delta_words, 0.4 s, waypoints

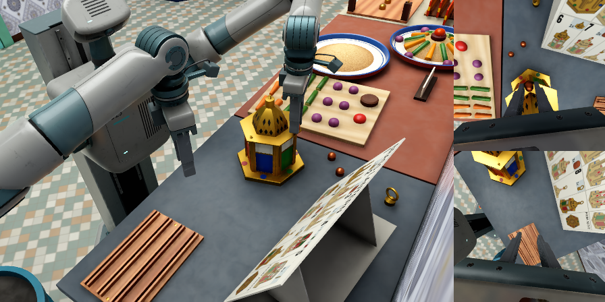R -132 554 584, 0 100 0, 35 0 -94, 42. L 132 644 800, -1 100 0, -34 0 -94, 27. Base. Camera 794, -5 67 74, 100 8 0

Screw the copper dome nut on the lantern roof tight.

R right 0 L right 0 ccw 39 B500500500
